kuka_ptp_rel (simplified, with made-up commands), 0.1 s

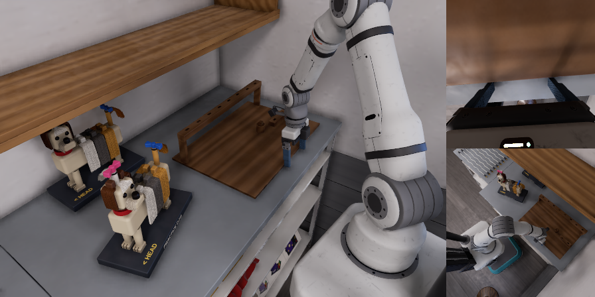R joints 28 33 119 -7 33 -31, 435 -221 16, -11 -2 -99, 16 -99 0, 110. Torso joints 484. Base. Camera -21 564 699, 58 -56 -60, -71 -71 -2

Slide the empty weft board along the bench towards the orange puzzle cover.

PTP_REL {A1 -0.34, A2 0.27, A3 -0.54, A4 0.10, A5 0.29, A6 0.24}
